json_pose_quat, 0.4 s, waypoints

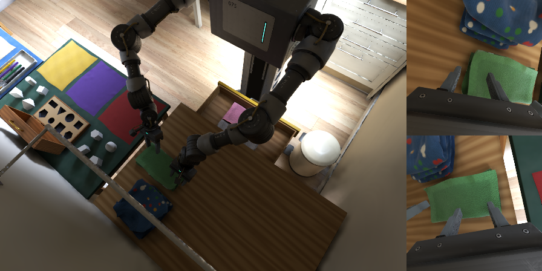R 671 -136 862, 44 19 -88, 0 -98 -21, 58. L 713 50 842, 43 -16 -89, 0 -98 18, 58. Base. Camera 775 355 1949, -25 -28 -93, -61 79 -8
{"right": {"position": [0.671, -0.136, 0.862], "rotation": [0.104, -0.969, 0.022, -0.223], "gripper": 0.058}, "left": {"position": [0.713, 0.050, 0.842], "rotation": [0.088, 0.971, 0.019, 0.222], "gripper": 0.058}, "base": [0.000, 0.000, 0.000]}

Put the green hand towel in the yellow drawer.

{"right": {"position": [0.670, -0.135, 0.863]}, "left": {"position": [0.712, 0.049, 0.802], "rotation": [0.088, 0.970, 0.020, 0.225]}}
